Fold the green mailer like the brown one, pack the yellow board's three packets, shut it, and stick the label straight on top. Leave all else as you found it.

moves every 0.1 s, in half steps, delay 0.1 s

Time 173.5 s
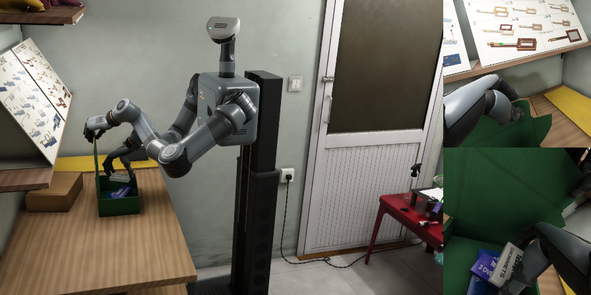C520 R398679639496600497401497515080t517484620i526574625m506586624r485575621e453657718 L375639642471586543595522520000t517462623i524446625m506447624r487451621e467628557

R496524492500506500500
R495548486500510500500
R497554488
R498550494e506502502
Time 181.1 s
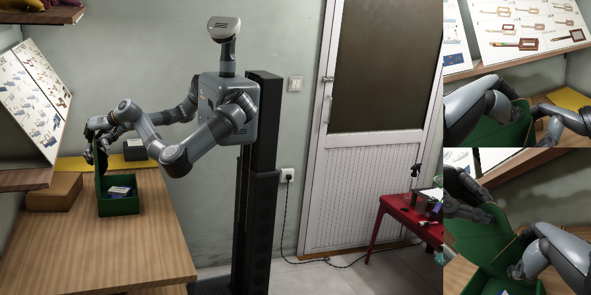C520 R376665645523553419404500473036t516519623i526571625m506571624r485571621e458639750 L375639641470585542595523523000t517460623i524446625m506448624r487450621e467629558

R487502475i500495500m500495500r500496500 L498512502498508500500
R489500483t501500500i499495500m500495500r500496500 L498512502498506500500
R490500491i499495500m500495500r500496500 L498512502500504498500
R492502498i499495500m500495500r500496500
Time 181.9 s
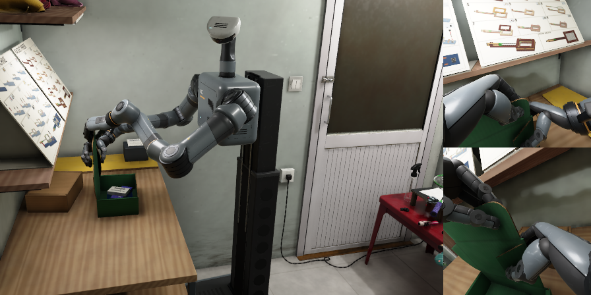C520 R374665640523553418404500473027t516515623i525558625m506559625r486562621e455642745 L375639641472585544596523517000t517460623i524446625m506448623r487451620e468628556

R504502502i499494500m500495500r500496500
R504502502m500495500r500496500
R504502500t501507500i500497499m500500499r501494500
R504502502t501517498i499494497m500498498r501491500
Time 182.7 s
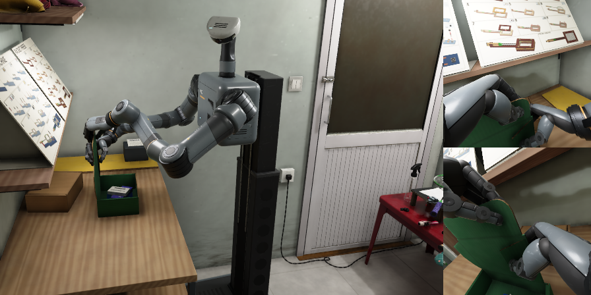C520 R376665641523553418404500473004t517530622i524551624m506551622r487551621e457642747 L375639641472585544596522517000t518460623i524446625m506448623r487451620e468628556

R503500516t500482502i503532502m500525503r498526501
R501500518t500479502i503528500m500520501r498526499
R501500522t500480501m500514500r498517498 L498512498
R498502528500498500500t500487500i501505499m500509500 Lt502480492i499516493m500506497r500503499
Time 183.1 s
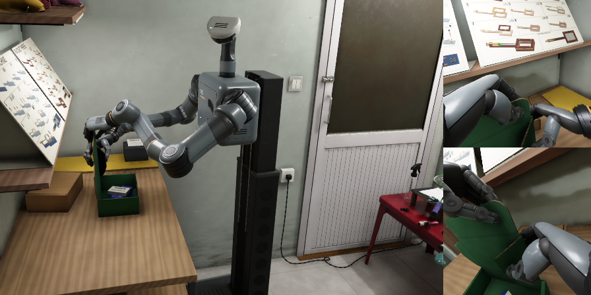C520 R377665645523553418404500473046t517514623i527580625m506575625r485578622e458640749 L375639642472585544596523517000t518460623i524446625m506448623r487451620e468628556

R496502536500496500500m500506500 Lt500493498i500506498m500502499r500501500
R492502542500494500500 Lt500501500i500499500m500499500r500499500
R487502549500492500500t500504500 Lt500501500i500499500r500499500
R487502551500490500500t500506500 Lt500502500i500498500m500498500r500498500
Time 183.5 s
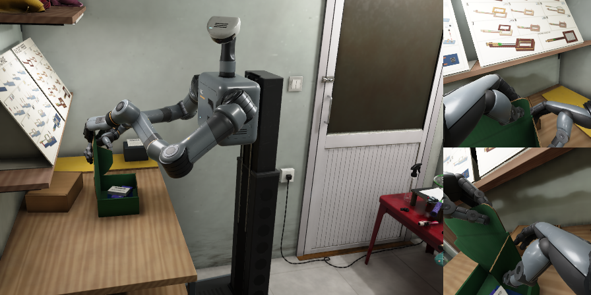C520 R376665653525553419405500470061t517504623i527582625m506582625r484582621e459636753 L375640641472585544596522517000t518462623i524444626m506447624r487450621e468628556

R490500533t500507500 Lt500502500i500498500m500497500r500497500
Rt500504500 Lt500505499i501493499m500494500r499493500
L502498500t499512500i501488500m500488501r499484501
Lt499512500i501488499m500487501r499487500
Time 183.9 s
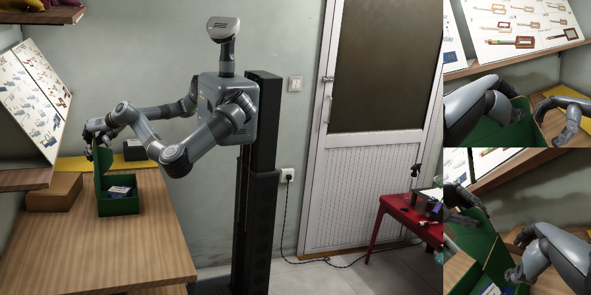C520 R375665659528553420406500467054t517511623i527582625m506582624r484582621e459634755 L375641641473586544596522517007t518465623i525441625m506443623r487445621e468628556

Lt499508501i501492500
R500500500 Lt500503500r499494500
hold
R504486506506500502500e497478514 L502484500500502502500
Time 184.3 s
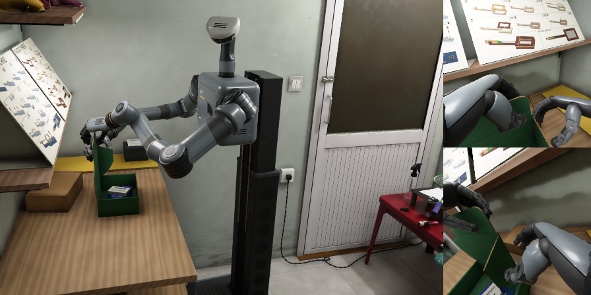C520 R375665659528553420406500467054t517511623i527582625m506582624r484582621e459634755 L375641641473586544596522517028t517475624i526431625m506431625r486433621e468628556

R507460514516504509500e498450532 L504454500498504504500r500499500
R509442519523506513500t500506500i499494500m500495500r501494500e504440538 L504434498498504504500e485466489
R511436519525506513500t500511500i499489500m500489500r501489500 L508432496500504504500e487464487
R511436519523506513500t500512500i499488500m500488500r501488500 L513450475500504500500t500506500i500495500m500494500r500495500
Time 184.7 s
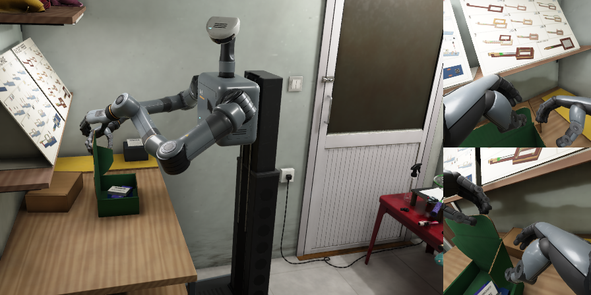C520 R376657662522564427405497469049t517513623i526579625m506580625r484580621e459625760 L375630641472585544596524514028t517475623i526430625m506431625r485431621e466624555

R511436517523506515500t500503500i500498500m500499500r501494500 L523480441498502496500t500511500i501490500m500489500r499489500
R511434511523506515500t501512498i500494499m500497499r500496500 L531506414498498494500t500513500i501489500m500488500r499489500
R516428503521506515500t500501500i500498500m500498500 L536516402498496492500t500509500i501492500r499492500
R518426493519504513500t500502500 L536518400498496492500e570490436
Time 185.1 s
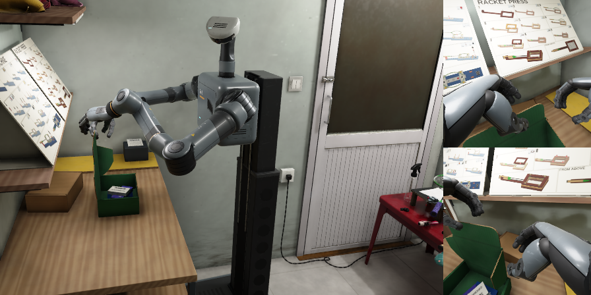C520 R377643666510578438404492473030t517525623i526570624m506572624r485570621e461615765 L381627628474586543597522514049t517486623i526421625m506420625r485421621e472621547

R521426485517504513500t500507499i500495499m500497500 L536518400498496492500r500498500
R520436465517504513500t500500501i500501500m500499500 L536518402499496490500
R516456437517502513500t500505499i500497499m500498499 L536520400499498490500
R511476416517500513500t500496501i500503501m500501500e418476469 L534520404498498492500
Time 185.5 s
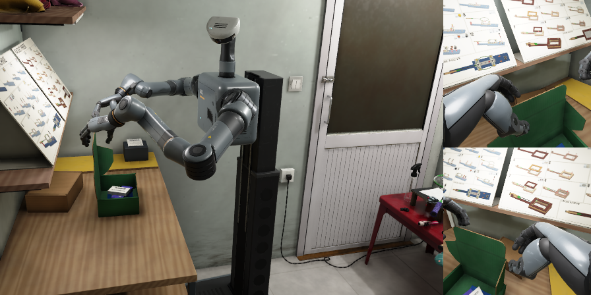C520 R381628661500586449404485475024t517528623i525567624m506569624r485569621e458609766 L389631606478588542597516517054t517489623i527418625m506418625r484418621e488619534

R507488408517498513500e407516448 L529520408498496492500
R508492404517498511500m500501501e400542428 L525520417498498492500
R508494396517498511500e395546408 L514526431498500492500
R510494390517498513500e398532390 L499532444500502494500
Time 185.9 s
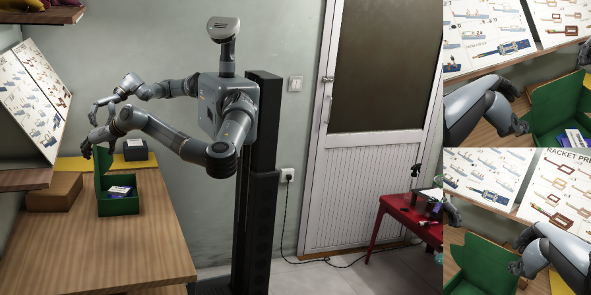C520 R383626641493592461406480471028t517525624i526569625m506570625r485569621e438610755 L396635587483590541598511518054t517489623i527418625m506418625r484418621e504613526

R511494386519498513500 L484540459502502494500
R511494386519496513500 L474548470502504494500
R510496390519496511500 L467550478502506496500
R509504406516498509500 L465548482504506496500
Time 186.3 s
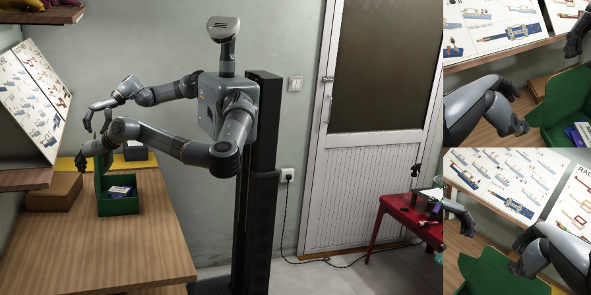C520 R385625618484595475409476466028t517525624i526569625m506569625r485569621e418615729 L392644579488590542599506516054t517489623i527418625m506418625r484418621e506613525

R507524442510498505500 L467546482504506496500
R503544476t500504500i500495500m500496500r500496500 L467546482502506496500
R500554496500500498500t500505500i499494500m500494500r500495500e506516502 L467548484502504496500
R498552504500500496500t500505500i499494500r500495500 L467544486502504496500
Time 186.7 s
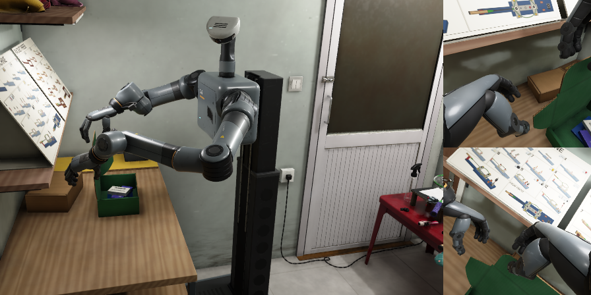C520 R387632606482597481410476464024t517526624i525567625m506568625r486567621e413617713 L385655574493589545599502511054t517489623i527418625m506418625r484418621e500616528

R498540502t500505500i499493500m500494500r500495500 L471542488504504496500e471506512
R500524500t500504500i499494500m500494500r500495500 L476532497506504498500
R500510500t500504500i499493500m500494500r500495500 L483518511506504500500
Rt500504500i499493500m500494500r500495500 L491506525508504500500
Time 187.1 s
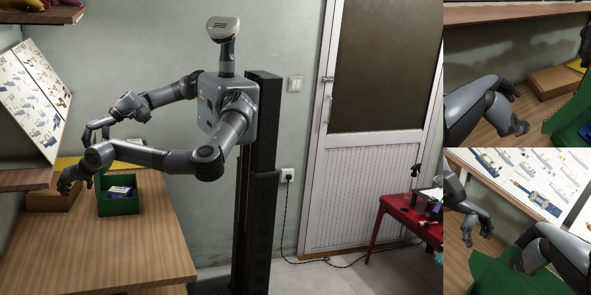C520 R386639607483597481410477464011t517532624i525559625m506560625r486561621e414619714 L379663573497587549600500508054t517489623i527418625m506418625r484418621e494618531

Rt499504500i499493500m500494500r500495500 L494500534510502501500
Rt499505500m500494500r500495500 L494500532510502501500
Rt500505500i500496499r500495500 L497500516
Rt501508497i499492497m500498498r501492500
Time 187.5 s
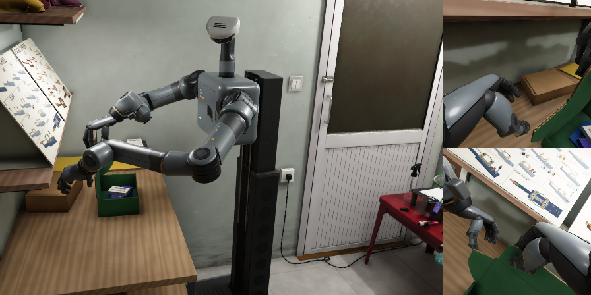C520 R386639607483597481410477464001t517536624i524554626m506553625r487555621e414619714 L378664580497584554600499506054t517489623i527418625m506418625r484418621e492621533

Rt502519492i499486494m500496497r501493500
Rt504528486i498480491m500493495
R502500500t504529486i498480491 L500500506
R502506500i498479491r500494497 L501500516504500500500
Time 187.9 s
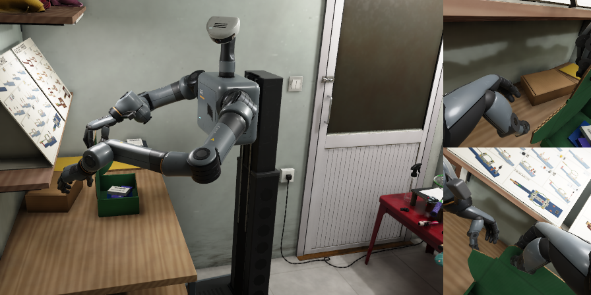C520 R386639607483597481410477464000t517538623i524553625m506551623r487549622e414619714 L378663579497584555600500506054t517489623i527418625m506418625r484418621e491621533

R500510500500502500500 L507500524510502501500
R500510500500506498500i498479490 L527500522512500501500
R500510500502510498500m500494497 L543502517516498501500
R500510500502516500500 L549502517520494501500
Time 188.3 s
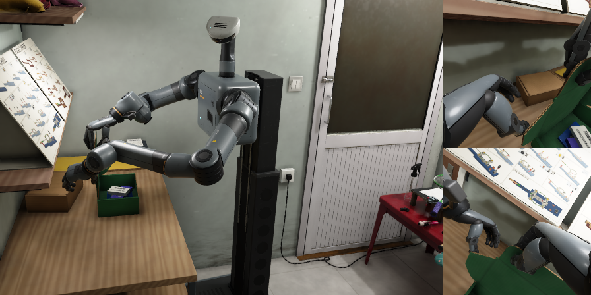C520 R386640607483597481408478467000t517538623i524552625m506551623r487549621e414620714 L381663584497580560600500506053t517488623i527418625m506418625r484418621e493622533

R498510500500520500500 L545504525524490501500t500496500i500504500m500504500r500504500
R498510500500518500500i498482492m500494498 L536504534526488502500t500496500i500505500m500505500r500505500
R498510500502512500500 L528506544528486502500m500505500
R498510500502502500500r501490495 L511508549528484504500t501497501i499505500m500505500r500505500
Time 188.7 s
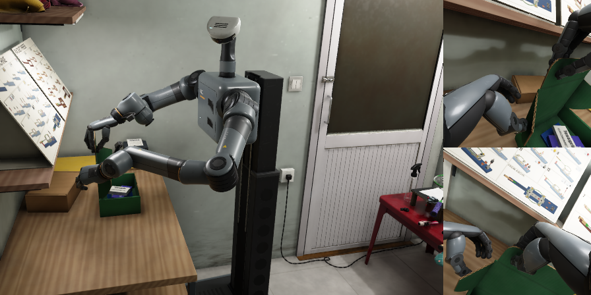C520 R387640607481597484405477477000t516538623i524551625m506552624r487552623e414621710 L390663590490568573599500513043t515482623i526422625m506422625r485422621e504626532

R498512500500496498500 L497508550526482504500t502497501i499506500m500505500r500505500
R498512500500492498500 L485508547520484503500m500505500r500505500
R498510502500488500500 L475506543514490503500t501496500i499506500m500505500r500505500
R496510502500488500500 L470504536508494502500t501495500i499506500m500505500r500505500
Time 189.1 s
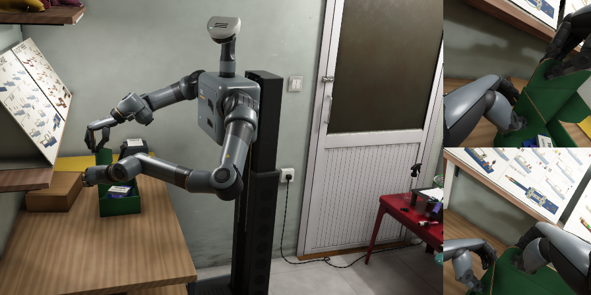C520 R387640607481597483406477473000t516538623i524551625m506552624r487551622e414621710 L389665600480555581597499524035t516479624i526428625m506428625r485427621e508637538

R496510500500488498500 L470502530t501500500i499506500m500505500r500505500
R498510500500490498500 L475502523i499506500m500505500r500505500
R500510500500492500500 L479500515i499506500m500505500r500505500
L484500505i499506500m500505500r500506500
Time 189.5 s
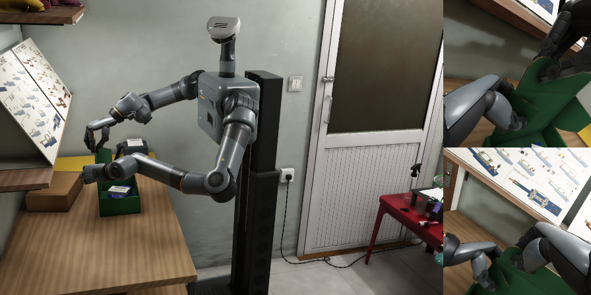C520 R386640607483597481409477465000t516538623i524552625m506551624r487549621e415620713 L384665606479553582597500525029t516480624i525435625m506434625r486433621e504642543

R500510500502498500500 L488500501i499507500m500505500r500506500
Li499507500m500505500r500506500
Li499507500m500505500r501506500
Li499507500m500505500r501506500
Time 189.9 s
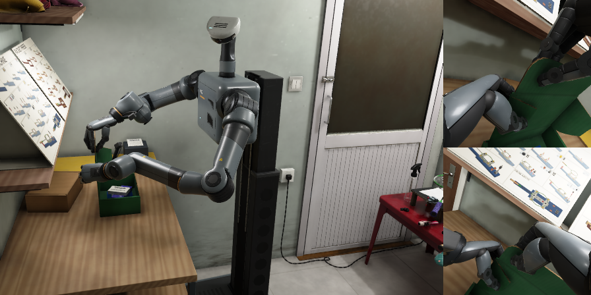C520 R386640607483597481410477464000t516538623i524552625m506551624r487549621e415620714 L382665607479553582597500525023t516481624i524443625m506440625r486440621e502643544

L500502500m500505500r501506500
Rt506529487i498481491m500495497r500494497 L502502500i500503499m500505500r501506500
L504500502m500505500
L504500502t501489498i500505498m500501499r501506499
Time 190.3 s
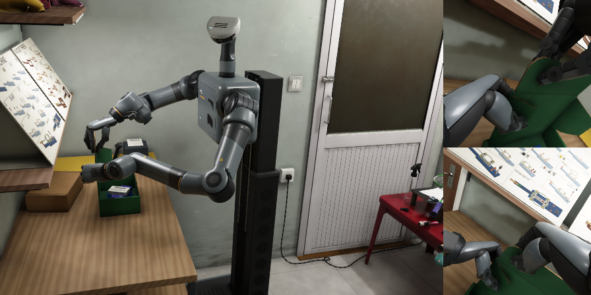C520 R386640607483597481410477464000t517538623i524552625m506551624r487549621e415620714 L383665607478553582597500525016t516481624i524449625m506446625r487447621e502643544

L504500500t502479496i499509497m500502498
L504500500t503470491i499515493m500504496
L504500500t503471490i499517492m500506497
Lt503472489i498519490m500507497r500505498
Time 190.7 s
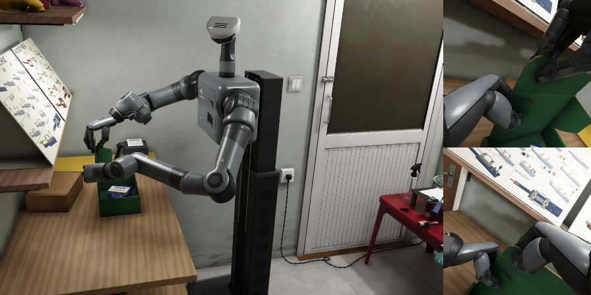C520 R386640607483597481410477464000t517538623i524552625m506551624r487549621e415620714 L384665607478553582597500526004t516471623i524451624m506449622r487451621e504643544

Lt504473490i498521489
Lt504472490r500506497
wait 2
L508502496t502482495i499514494m500503499r500504498
Rt505527487m500496498r501493496 L514502493500498500500t500496499i500503499m500501500r500501500
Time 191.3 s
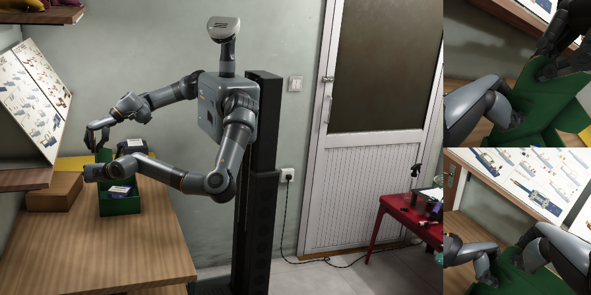C520 R386640607483597481410477464000t517538623i524552625m506551624r487549621e415620714 L384665607478553582597500526003t516471623i524451624m506451622r487452621e504643544

R498510500 L519502491t500501500i500500499m500499500r500499500
L519502489t500502500i500499500r500499500
Rt504527488r500494497 L519502483500504498500t500503500i500500499m500499499r500498500
L519502479500510498500t500503500i500500499m500499499r500498500
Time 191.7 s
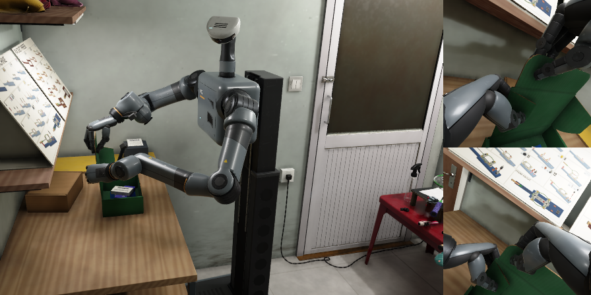C520 R387640607483597481410477464000t517538623i524552625m506551624r487548621e415620714 L387665606477553582596500527008t516472623i524447625m506448624r487449622e507644544

L517508475498516500500t500505500i501494498m500492500r499492499e495440450
L515516475494522500500t500510500i502484498m500485500r498483499
L511528475488526499500t500515500i502479497m500478500r498476499
L505534478484530501500t500518500i503474497m500479500r498480500
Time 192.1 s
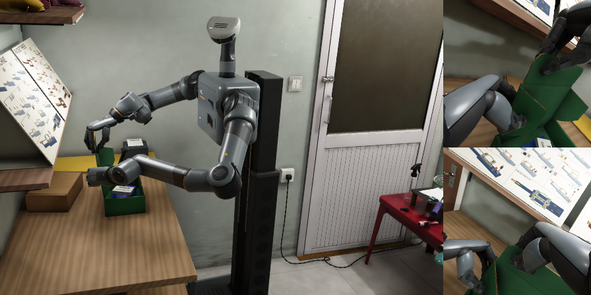C520 R387640607484597481410478464000t517538623i524552625m506551624r487549621e415620714 L391666601486554583599500516024t516479623i525437625m506439624r486441621e507633535

L501540482482532501500t500516500i502480499m500481500r498481500
Rt504526489i498482492m500497499 L501540486482534501500t500515500i501485501m500483500r499485500
R506508504497500510500 L503540488482534503500i501491502m500487500r499485500
R516508505495498522500e507504516 L503542488482534503500t500505500
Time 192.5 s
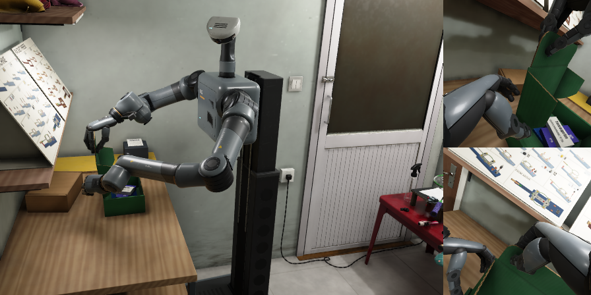C520 R387640607483597481410477464000t517538623i524552625m506551624r487549621e415620714 L393675596504564577600501493069t516498623i527411623m506414624r484416621e500628534

R524510507492498530500 L505540490484530501500t500499500i500499501
R524512507492498534500 L504540494486524501500t501497500
R524514507492498538500 L506542504490516501500
R522516505492498538500 L507540512
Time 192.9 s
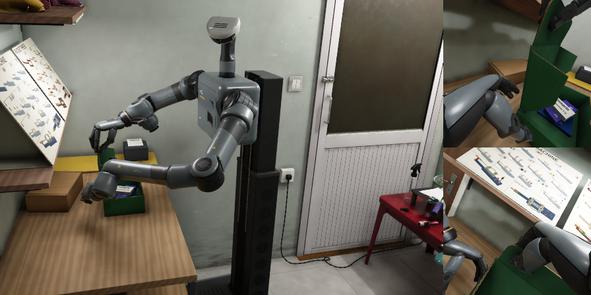C520 R390640608465591476416458464000t517538623i524552625m506551624r487549621e417622718 L395684594520573566596500471079t516502623i528406625m506407624r483406621e493630537

R520518505490498537500 L507530512498502500500
R516522505490500537500 L506518508
R516526505490500537500e514518507 L502510502
R516528505492500538500i498480491e510514503
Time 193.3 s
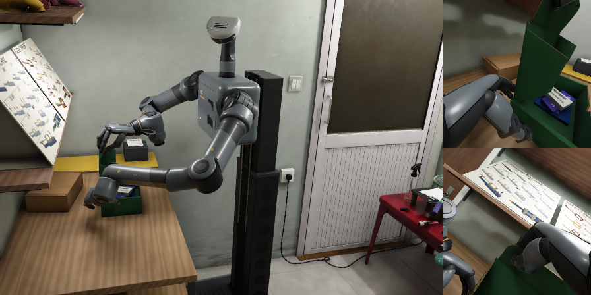C520 R394641609442576469431435468000t517538623i524553626m506551624r487548621e421627721 L396690596522574564595500468078t517500623i528406625m506406624r483406621e492632539

R514532505492500536500 L498502500i500501500
R512536505492500532500t503519493i499484494m500497499r500495498
R510540505495500524500t501506498i500494498m500499499r500498499
R508540502497500516500t500499500i500499500m500500499r500500499 Li500502500
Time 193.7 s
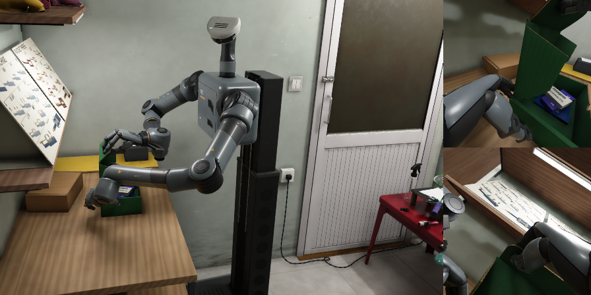C520 R398643610425555464452417474000t517539623i524554626m506552624r487549621e423631721 L397691597522574564595500468078t517500623i528405625m506406624r483406621e493632539

R502528502t500498500i500501500m500501500r500501500
R498516500500500502500t500499499i500505501m500502500r500502500
R496510500t500499499i500504500m500502500r500502500 Li500502500
Rt500495500i501507500m500506500r500505500
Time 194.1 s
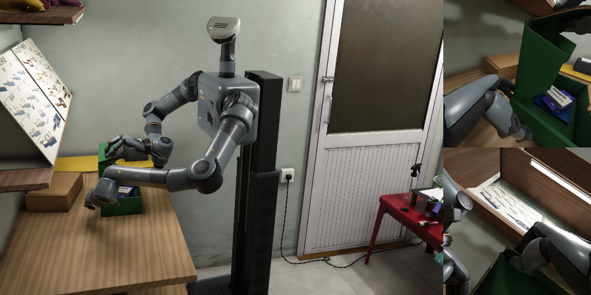C520 R399647610421548463459412475002t517536623i524555626m506554624r487551621e424633721 L396691597522574564595500468078t517500623i528406625m506406624r483406621e493633539

Ri501506498m500507500r499509500
Rt500498501i501506497m500507500r499509500
Ri501506496r499508499
Ri500503497m500501500r500503500 L498502498i500499500
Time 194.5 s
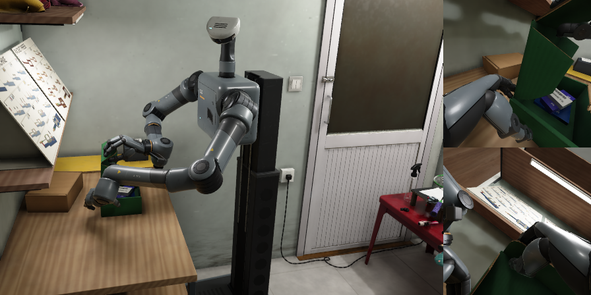C520 R399648610421548463458412475013t517532623i525563625m506561624r486559621e424633721 L396691597522574564595500468077t517500623i528407624m506406624r483406621e493632539

Ri500500498m500498500r500499500
Ri500496498 L500500500
Ri499494499
Ri499493499
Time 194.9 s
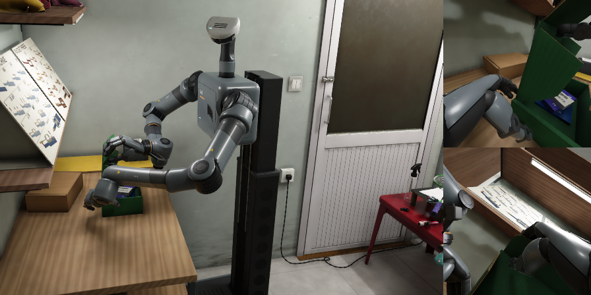C520 R399648610421548463458413475014t517533624i525565622m506561624r486561621e424633721 L396691596522574564595500468077t517500623i528406625m506406624r483406621e492633540

Ri499493500
Ri499494500
R500504502t500495500i500503502m500505500r500505500
R504512502500500504500i500505502
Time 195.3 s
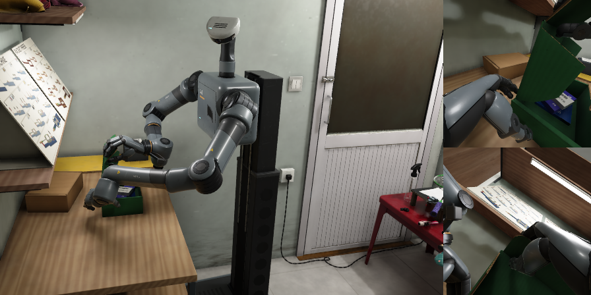C520 R399648610421548463458413475011t517533624i525560622m506560624r486560621e424633721 L396691596522574564595500468077t517500623i528406625m506406624r483406621e492633540

R508522504498500508500i501506502
R510524503498500508500t500494500i501508501m500506500r499506500
R508526502t500497500i500505500m500503500r500503500
R506528502500500502500t500492500i501509500m500508500r499508500e502504496
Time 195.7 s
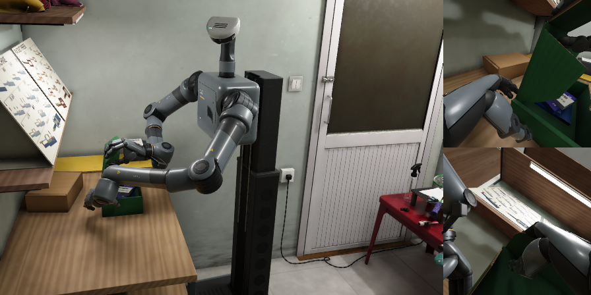C520 R400651611419545462462411476023t517528624i525568625m506566624r486566621e425635720 L396691596522574564595500468077t517500623i528406625m506406624r483406621e492633540

R504528502500500502500t500497500i500502500m500502500r500503500
R502528502t500493500i501506500m500507500r499507500
R502528502t500493500i501505499m500507500r499506500
R502520502
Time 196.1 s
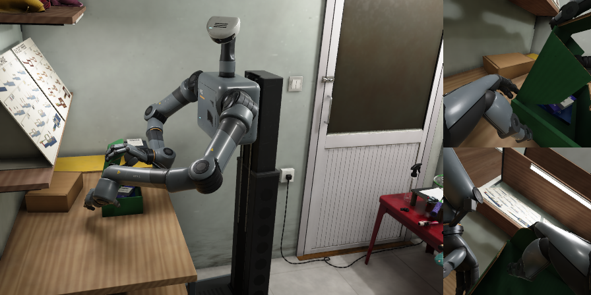C520 R401657611418543462463410477037t517522624i526577625m506573625r485572621e426636719 L396691596522574564595500468077t517500623i528406625m506406624r483406621e492632540

R500514502m500505500
R498506500502500496500i500497500m500501500r500501500
R498496500503500490500i499494500m500498500
R498478500505500478500i499492500m500497500
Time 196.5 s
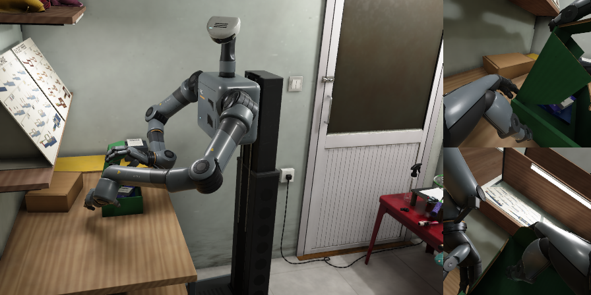C520 R402659612418544463462410476051t517516624i527585624m506581625r485578621e427637719 L396691596522574564595500468077t517500623i528406625m506406624r483406621e492632540

R500460500508500468500i499492500e491480518
R500450500510498465500i499494500e485474515
R498446500510498465500i500496500m500499500e485476509
R500444500510500467500i500499500e486482501
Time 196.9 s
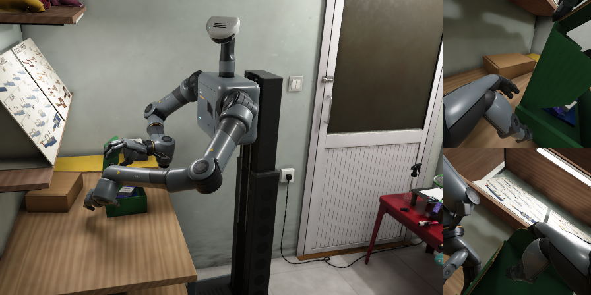C520 R402652612430562466445422471045t517516624i526577624m506578625r485578621e425633722 L396691596522574564595500468077t517500623i528406625m506406624r483406621e492633540

R508442502510500469500i500501500e486484495
R520444505508500472500i500502500e489486489 L500500500
R520442507507502476500e487488481
R484448503509510479500e480486469
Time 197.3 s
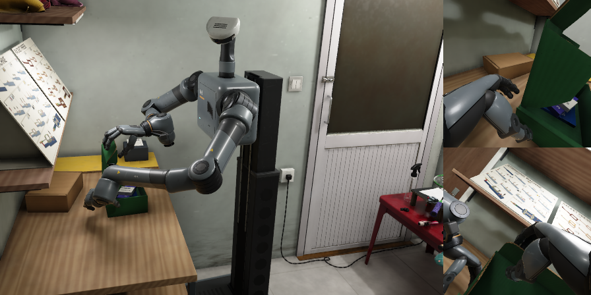C520 R404641613447579470428439466045t517516624i526576624m506577625r485578621e422630722 L396691596522574564595500468077t517500623i528406625m506406624r483406621e492633540

R440454495511518481500e472480456
R408456491513524481500e469472448
R406462491513524481500e471472448
R444476495509514488500t500501500
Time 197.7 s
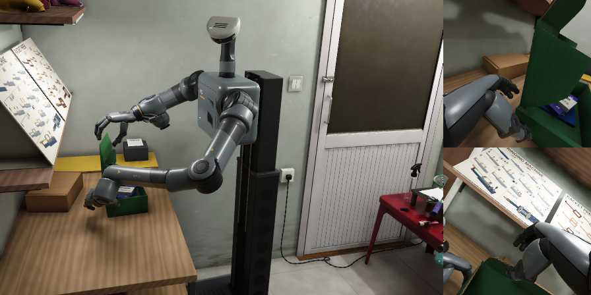C520 R394631612457589483416454471045t517515624i526577624m506577625r485578621e417625713 L396691596522574564595500468077t517500623i528406625m506406624r483406621e492632540

hold
hold
hold
hold
